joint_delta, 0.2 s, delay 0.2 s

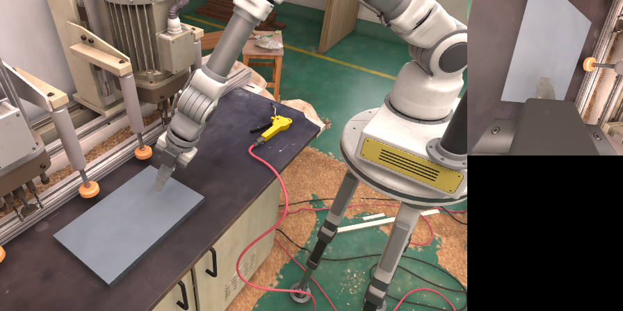R joints -41 52 11 96 -60 12 -4, 437 456 85, 32 28 -90, 89 22 39, 0. Torso joints 404. Camera -55 821 689, 45 -60 -66, -80 -60 0

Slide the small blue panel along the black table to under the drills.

R474605565317514612450500
